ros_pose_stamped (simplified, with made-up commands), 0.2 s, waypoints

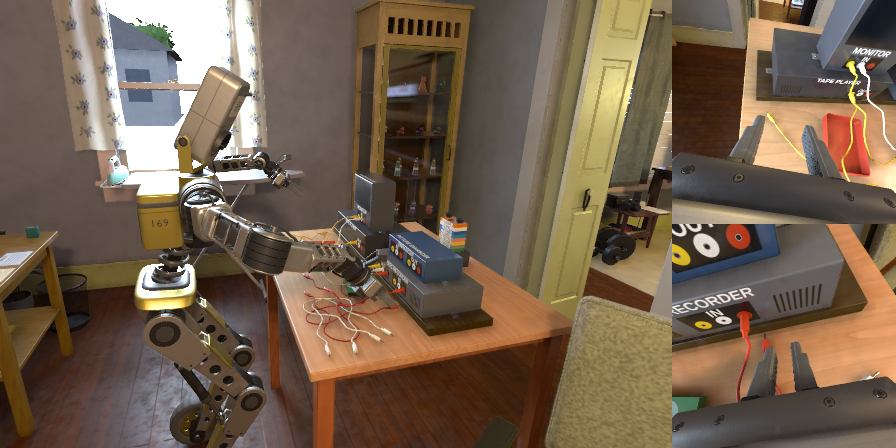R 525 -351 848, 71 -2 -70, -4 -100 0, 19. L 454 366 999, 74 -20 -64, -26 -96 0, 47. Base. Camera 27 -1261 1409, 33 89 -31, 94 -34 2
right_pose: {position: {x: 0.5249, y: -0.3515, z: 0.8481}, orientation: {x: 0.922, y: -0.018, z: 0.387, w: 0.006}}
right_gripper: {position: 0.0187}
left_pose: {position: {x: 0.4541, y: 0.3662, z: 0.9990}, orientation: {x: 0.898, y: -0.120, z: 0.418, w: 0.057}}
left_gripper: {position: 0.0470}
base: {forward: 0.0000, left: 0.0000, turn_left: 0.000}

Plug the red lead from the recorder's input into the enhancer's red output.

right_pose: {position: {x: 0.5420, y: -0.3390, z: 0.8328}, orientation: {x: 0.922, y: -0.018, z: 0.387, w: 0.006}}
left_pose: {position: {x: 0.4542, y: 0.3664, z: 0.9988}, orientation: {x: 0.898, y: -0.120, z: 0.418, w: 0.057}}
base: {forward: 0.0003, left: 0.0000, turn_left: 0.000}
